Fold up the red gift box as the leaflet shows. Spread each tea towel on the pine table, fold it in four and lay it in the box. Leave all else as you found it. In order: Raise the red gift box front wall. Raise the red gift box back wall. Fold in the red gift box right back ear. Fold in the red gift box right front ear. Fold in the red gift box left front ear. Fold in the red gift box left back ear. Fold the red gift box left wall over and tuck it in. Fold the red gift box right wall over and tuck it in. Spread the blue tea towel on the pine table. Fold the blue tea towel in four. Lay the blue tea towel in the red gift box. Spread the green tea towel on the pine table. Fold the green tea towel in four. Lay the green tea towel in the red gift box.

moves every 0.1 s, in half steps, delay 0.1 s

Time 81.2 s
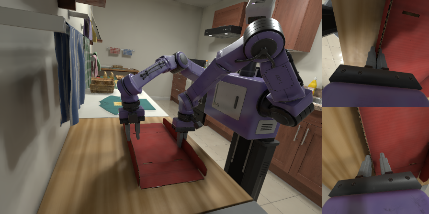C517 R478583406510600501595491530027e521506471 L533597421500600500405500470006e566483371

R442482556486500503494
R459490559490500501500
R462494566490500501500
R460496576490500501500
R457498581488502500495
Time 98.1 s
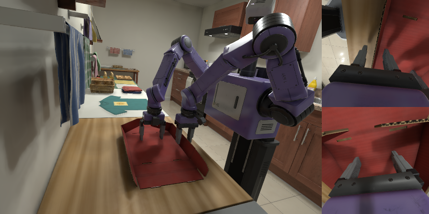C517 R499597431500600500596500530089e527485487 L537589420500600503404501471046e572479365

L516446463510500495500
L517454454510500495496e553504422
Re493508500 L523468451509500496500e551510425
L526480450508500495492e550512434
L533490447508500495500e554516435
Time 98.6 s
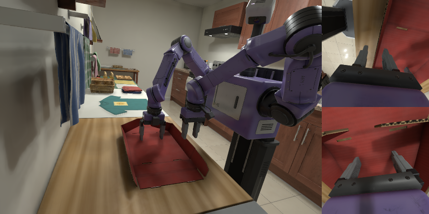C517 R499597431500600500596500530089e527485487 L541580411502599510405505471034e583480351

L537494440510500495491
L540498431510500495500
L543502426512500496492
L543512423512500496500
L541522426512500496496
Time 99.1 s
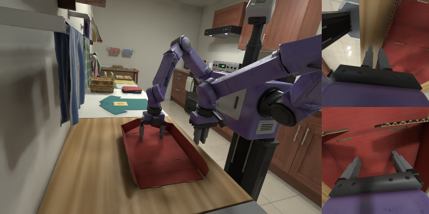C517 R499597431500600500596500530089e526486488 L549580398505598518405510471017e599486335

L536536433510500495500
L530544441510500495500
L519550453509500494500e533556457
L512548465508500495500e520548468
L506534478
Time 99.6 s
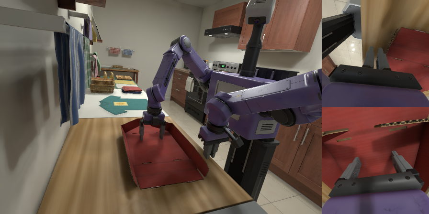C517 R499597431500600500596500530089e526486487 L555588386508596526405515472013e609498324

hold
L499508494
hold
L498502499
hold
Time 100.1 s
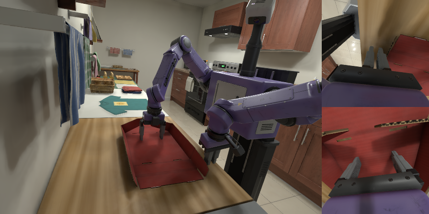C517 R499597431500600500596500530089e526486487 L556590385508596526405516472013e610499323

L492500498
L480500495500502500500
L468500487
L459502482
L457502478
L455502477
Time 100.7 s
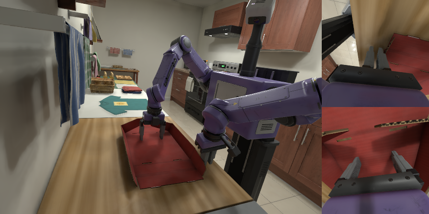C517 R499597431500600500596500530089e526486487 L550590382509596526405516473013e606499324

L453502481
L447502486
L442502499
L435500510
L436500524
